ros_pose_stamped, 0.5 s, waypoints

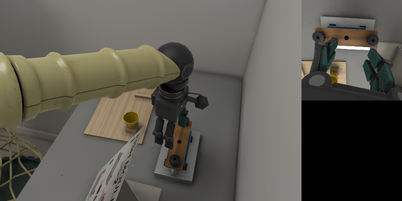R 844 -236 134, 1 0 -100, -54 -84 -1, 70. Camera 772 -684 711, 3 70 -71, 100 -7 -2
pose: {position: {x: 0.8440, y: -0.2365, z: 0.1341}, orientation: {x: -0.959, y: 0.283, z: -0.004, w: 0.003}}
gripper: {position: 0.0699}

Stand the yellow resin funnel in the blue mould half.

pose: {position: {x: 0.7659, y: -0.1356, z: 0.1291}, orientation: {x: -0.966, y: 0.258, z: -0.005, w: 0.001}}
